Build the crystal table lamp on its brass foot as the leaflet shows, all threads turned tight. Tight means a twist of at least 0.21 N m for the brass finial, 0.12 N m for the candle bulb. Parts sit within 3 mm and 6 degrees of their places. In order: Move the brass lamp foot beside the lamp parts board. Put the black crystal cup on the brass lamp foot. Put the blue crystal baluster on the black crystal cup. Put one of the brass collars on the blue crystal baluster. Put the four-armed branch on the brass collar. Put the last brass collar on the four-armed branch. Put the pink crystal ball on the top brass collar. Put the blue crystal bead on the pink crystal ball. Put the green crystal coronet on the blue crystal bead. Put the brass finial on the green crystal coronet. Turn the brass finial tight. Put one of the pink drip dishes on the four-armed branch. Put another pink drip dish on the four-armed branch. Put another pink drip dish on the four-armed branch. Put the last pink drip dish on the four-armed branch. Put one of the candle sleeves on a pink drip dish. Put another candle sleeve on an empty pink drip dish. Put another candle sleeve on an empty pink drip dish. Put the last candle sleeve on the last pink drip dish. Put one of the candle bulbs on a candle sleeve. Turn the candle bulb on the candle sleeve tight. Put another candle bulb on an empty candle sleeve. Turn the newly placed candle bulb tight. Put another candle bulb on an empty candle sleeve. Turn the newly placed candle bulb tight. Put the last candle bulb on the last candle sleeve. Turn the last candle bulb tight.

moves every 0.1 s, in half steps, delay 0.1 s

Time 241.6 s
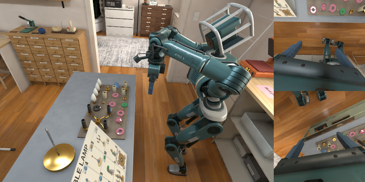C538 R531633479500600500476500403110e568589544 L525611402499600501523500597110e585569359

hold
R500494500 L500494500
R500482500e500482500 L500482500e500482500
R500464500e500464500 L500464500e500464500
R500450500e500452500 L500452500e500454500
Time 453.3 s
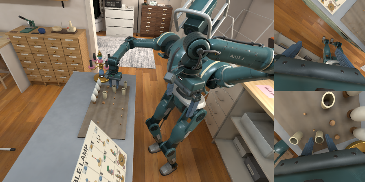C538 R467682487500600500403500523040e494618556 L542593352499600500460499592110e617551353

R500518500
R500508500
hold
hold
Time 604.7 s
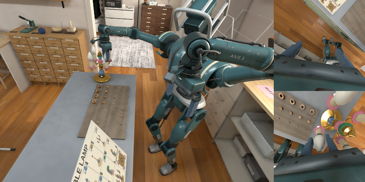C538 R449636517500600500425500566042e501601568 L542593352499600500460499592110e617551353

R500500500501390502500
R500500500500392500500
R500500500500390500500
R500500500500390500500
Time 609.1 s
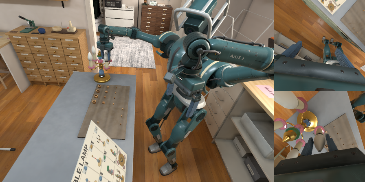C538 R450637517501600500593500463042e501601568 L542593352499600500460499592110e617551353

R500500500500492500500
R500500500500454500500e503494503 Le500502500
R500500500501414502500
R500500500500396503500
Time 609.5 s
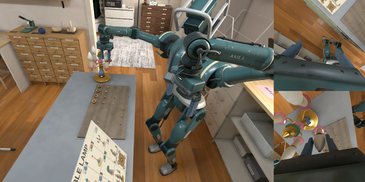C538 R450637517500600500600500493042e501600568 L542593352499600500460499592110e617551353

R500500500500390500500
R498500501500390500500
R500500500500390500500
R500500500500390500500
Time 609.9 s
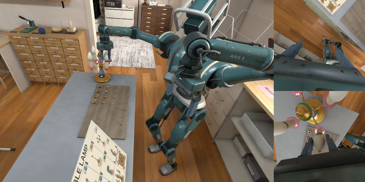C538 R449637517500600500575500566042e501601568 L542593352499600500460499592110e617551353

R500500500500390500500
R500500500500392500500e501494502 Le500502500
R500500500500390500500
R500500500500390500500
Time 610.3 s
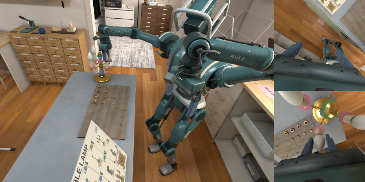C538 R449637517500600500505500600042e501600568 L542593352499600500460499592110e616552353

R500500500500390500500
R500500500498390501500
R500500500498390501500
R500500500501390502500
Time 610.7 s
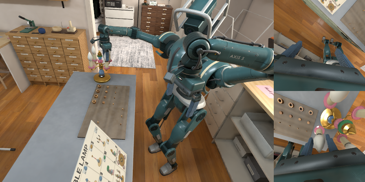C538 R450637517500600500432500573042e501601568 L542593352499600500460499592110e616552353

R500500500501390502500
R500500500500390500500
R500500500500392500500e501494502 Le501500502
R500500500500390500500
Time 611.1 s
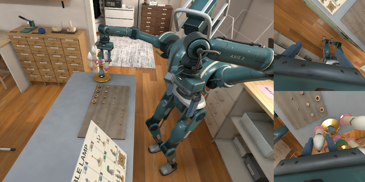C538 R449637517500600500400500503042e501601568 L542593352499600500460499592110e616552353

R500500500500390500500
R500500500500392500500
R500500500500396500500
R500500500500432500500
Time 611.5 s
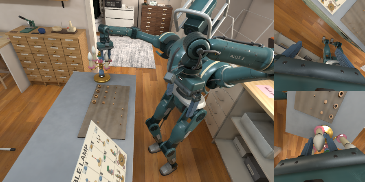C538 R450637517500600500427500432042e501601568 L542593352499600500460499592110e616552353

hold
hold
R500500500500500500460
hold
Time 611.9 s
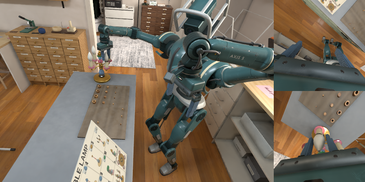C538 R450637517500600500435500424038e501601568 L542593352499600500460499592110e616552353

hold
hold
R500500500500508500500
R500500500500546500500
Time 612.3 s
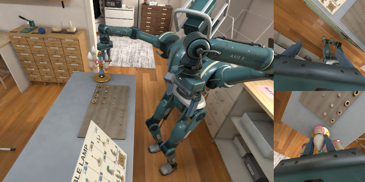C538 R450637517500600500434500425033e501601568 L542593352499600500460499592110e616552353

R500500500500584500500
R500500500500604500500
R500500500500610500500e498496501
R500500500500610500500
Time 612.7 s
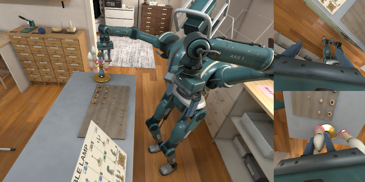C538 R450637517500600500401500484033e501601568 L542593352499600500460499592110e617551353

R500500500500610500500
R500500500500610500500
R499500498500610500500
R499500498500608500500
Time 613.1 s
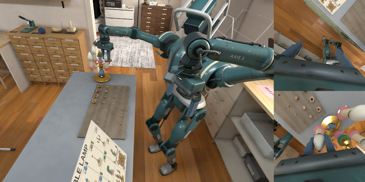C538 R450637517500600500420500560033e501601568 L542593352499600500460499592110e617551353

R499500498500610500500e501494502 Le500502500
R500500500499610498500
R500500500497610500500
R500500500500610500500
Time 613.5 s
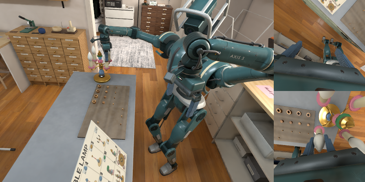C538 R450637517500600501496499600033e501601568 L542593352499600500460499592110e617552353

R497500500500610500500
R497500500497610500500
R498500501498612501500
R498500501498610501500
